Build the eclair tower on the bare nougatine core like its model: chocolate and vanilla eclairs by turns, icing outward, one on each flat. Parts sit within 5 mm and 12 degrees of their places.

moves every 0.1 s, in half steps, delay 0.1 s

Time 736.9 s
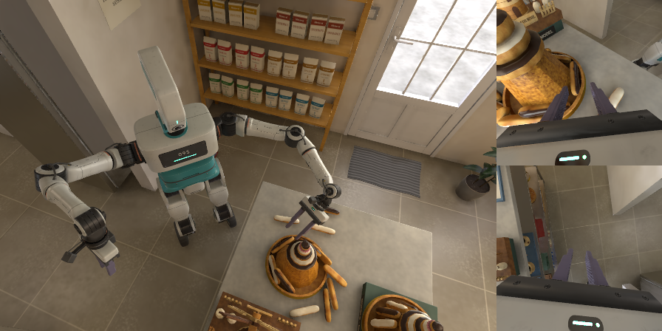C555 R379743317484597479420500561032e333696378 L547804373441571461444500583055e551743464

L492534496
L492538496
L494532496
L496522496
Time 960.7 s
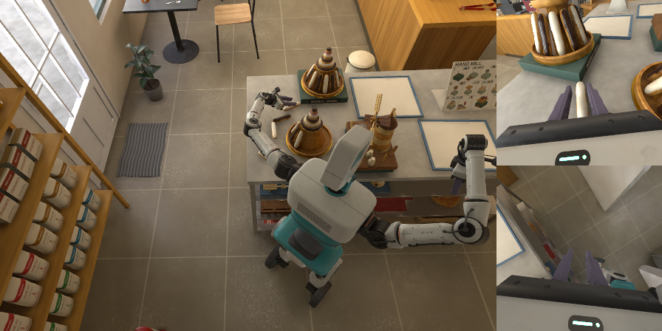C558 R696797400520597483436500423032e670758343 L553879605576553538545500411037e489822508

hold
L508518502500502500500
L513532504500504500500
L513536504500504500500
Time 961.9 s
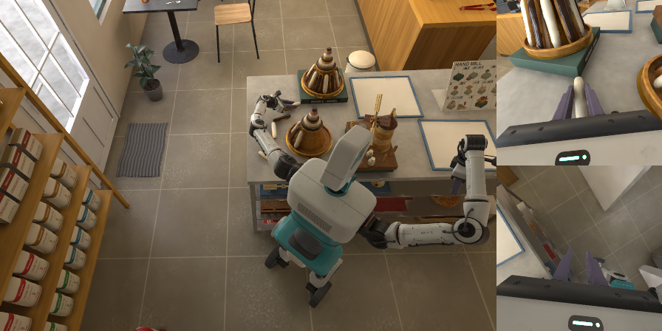C558 R696796400520597483436500423032e670758343 L556888606577553536543500410026e497828511

hold
L500500500500500500496
hold
L500500500500500500496
hold
L498498499
L494484498
L489464494499500502496
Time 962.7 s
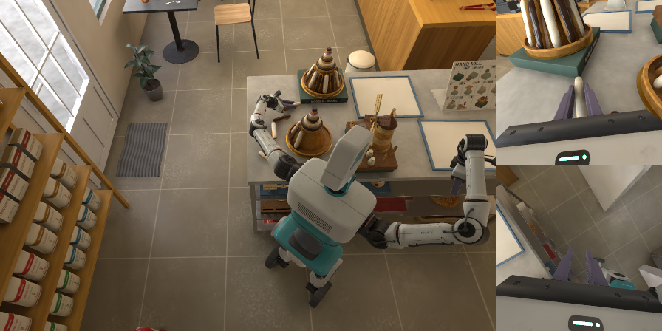C558 R696797400520597483436500423032e670758343 L556888606577553536543500410024e495827510

L490442486497502503500
L497434476489508507500
L529450461473516519500
L562472451459522529500
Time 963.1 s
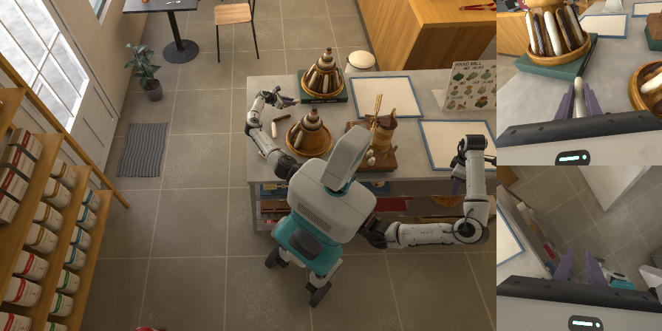C558 R696796400520597483436500423032e670758343 L554876602575558530540496408023e493819510

L590482449455514534500e599458544
L603484449461504536500
L603478447471496537500
L597474441479492539500
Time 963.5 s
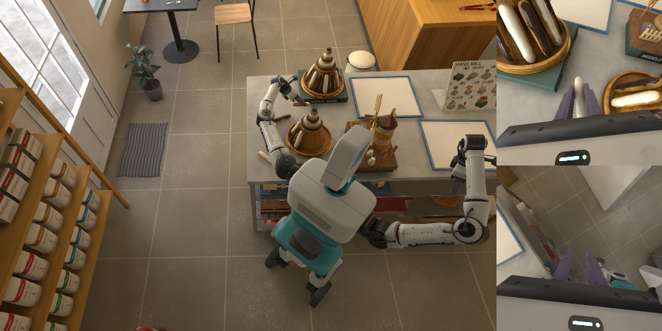C558 R696797400520597483436500423032e670758343 L574871591559581503536478409023e512810517

L587470433485492546500
L576468428489492553500
L563466421492492558500
L552470418493492561500
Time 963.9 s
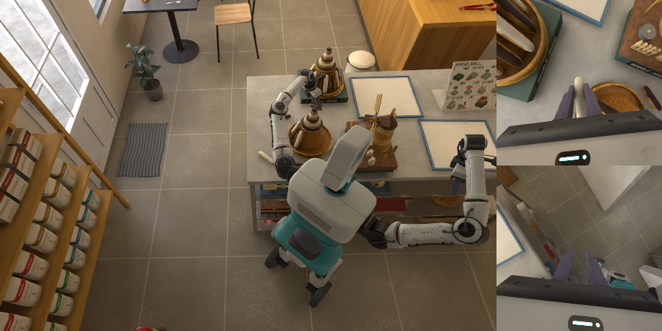C558 R696796400520597483436500423032e670758343 L592865576526597498549485414023e531799518

L536480419494490557500
L522494425495490549500
L504514442495492534500
L491530462496496518500
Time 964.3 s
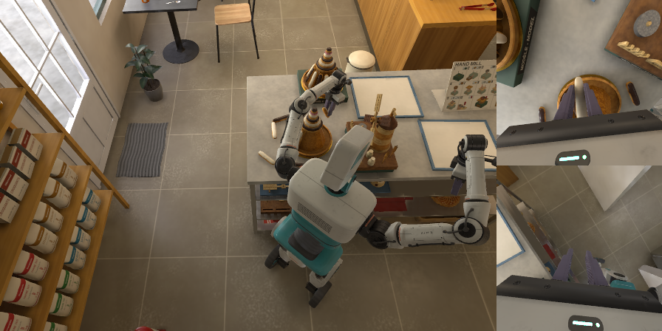C558 R696797400520597483436500423032e670758343 L599862559487599495557503418023e551795513

L489522482498498506500
L496508494
hold
hold
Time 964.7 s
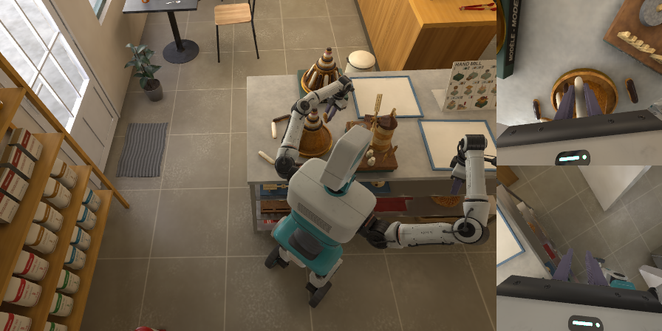C558 R696796400520597483436500423032e670758343 L597865555482598494558506419023e550796514

hold
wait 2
Le510486495
L500500500499500502500e514480490
Le519468485
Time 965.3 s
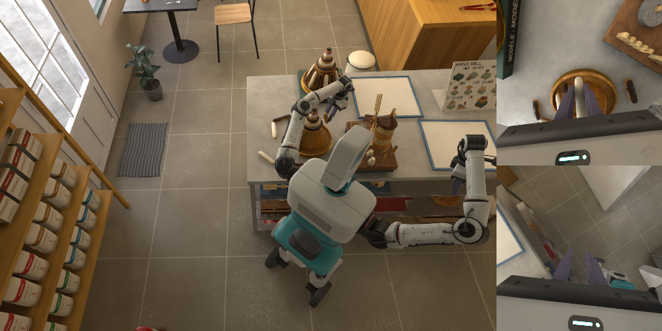C558 R696797400520597483436500423032e670758343 L597866555482598493558505419023e551794513

Le515472486
Le510478489
Le512482489
Le513482487
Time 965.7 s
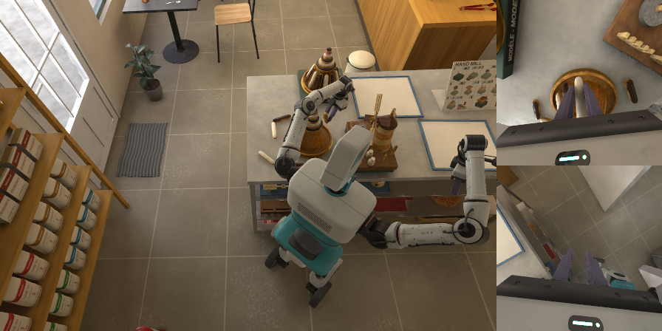C558 R696796400520597483436500423032e670758343 L597865555481598493558506419023e554789510

hold
hold
hold
L492520498
